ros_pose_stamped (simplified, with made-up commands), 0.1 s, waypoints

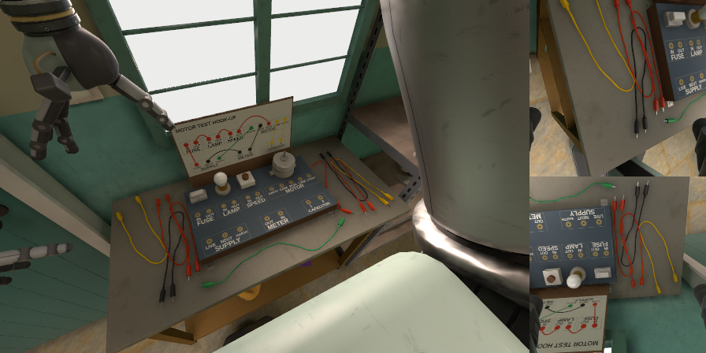R 480 77 446, 0 0 -100, 0 100 0, 126, tips 0 -76 145, 23 102 129, 0 74 147, -23 102 129. L 456 334 224, 27 -53 -81, -29 -84 45, 126, tips 0 76 145, 23 -102 130, 0 -74 147, -23 -102 130. Base. Head -24 49. Camera 125 -28 662, 60 -27 -76, -41 -91 0
right_pose: {position: {x: 0.4799, y: 0.0769, z: 0.4464}, orientation: {x: 0.000, y: -1.000, z: 0.001, w: 0.001}}
right_gripper: {position: 0.1261}
right_thumb: {thumb_x: 0.0000, thumb_y: -0.0755, thumb_z: 0.1450}
right_index: {index_x: 0.0230, index_y: 0.1022, index_z: 0.1290}
right_middle: {middle_x: 0.0000, middle_y: 0.0736, middle_z: 0.1467}
right_ring: {ring_x: -0.0230, ring_y: 0.1022, ring_z: 0.1290}
left_pose: {position: {x: 0.4561, y: 0.3339, z: 0.2238}, orientation: {x: 0.944, y: -0.106, z: 0.174, w: 0.259}}
left_gripper: {position: 0.1261}
left_thumb: {thumb_x: 0.0000, thumb_y: 0.0755, thumb_z: 0.1450}
left_index: {index_x: 0.0230, index_y: -0.1022, index_z: 0.1296}
left_middle: {middle_x: 0.0000, middle_y: -0.0741, middle_z: 0.1465}
left_ring: {ring_x: -0.0230, ring_y: -0.1022, ring_z: 0.1296}
base: {forward: 0.0000, left: 0.0000, turn_left: 0.000}
head: {pan: -0.419, tilt: 0.856}

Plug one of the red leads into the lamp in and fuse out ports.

right_pose: {position: {x: 0.4796, y: 0.0762, z: 0.4465}, orientation: {x: 0.000, y: -1.000, z: 0.001, w: 0.001}}
right_thumb: {thumb_x: 0.0000, thumb_y: -0.0753, thumb_z: 0.1451}
right_index: {index_x: 0.0230, index_y: 0.1023, index_z: 0.1289}
right_ring: {ring_x: -0.0230, ring_y: 0.1023, ring_z: 0.1289}
left_pose: {position: {x: 0.4890, y: 0.2258, z: 0.2097}, orientation: {x: 0.905, y: -0.226, z: 0.210, w: 0.295}}
left_thumb: {thumb_x: 0.0000, thumb_y: 0.0757, thumb_z: 0.1449}
left_index: {index_x: 0.0230, index_y: -0.1026, index_z: 0.1294}
left_ring: {ring_x: -0.0230, ring_y: -0.1026, ring_z: 0.1294}
base: {forward: -0.0001, left: -0.0007, turn_left: 0.000}
head: {pan: -0.412, tilt: 0.857}
